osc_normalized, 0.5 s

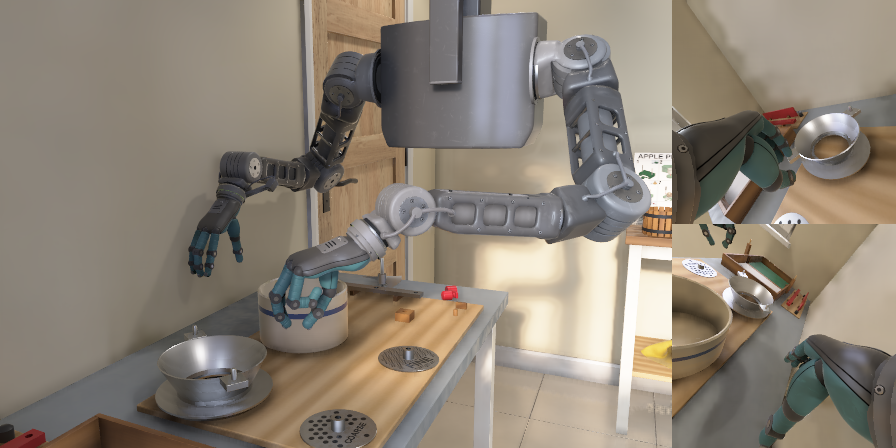R 333 -413 131, 0 0 -100, 100 0 0, 96, tips 15 -12 123, 21 106 124, 4 106 125, -13 107 122. L 605 -67 153, 16 -27 -95, -70 65 -30, 19, tips 15 -29 124, 23 -64 125, 6 -64 125, -10 -40 66. Base. Camera 1292 353 449, -87 -45 -19, -45 89 -2

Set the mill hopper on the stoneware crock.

[0.000, 0.000, 0.000, 0.000, 0.000, 0.000, -1.00, 0.000, 0.000, 0.000, 0.000, 0.000, 0.000, 0.000, 0.000, 0.000, 0.000, 0.000, 0.000, -0.017, -0.180, -0.167, -0.125, -0.162, -0.503, 0.55, 0.000, 0.014, 0.003, 0.002, -0.011, -0.001, 0.000, -0.008, 0.003, 0.000, 0.000, 0.000, 0.000, 0.000, 0.000]
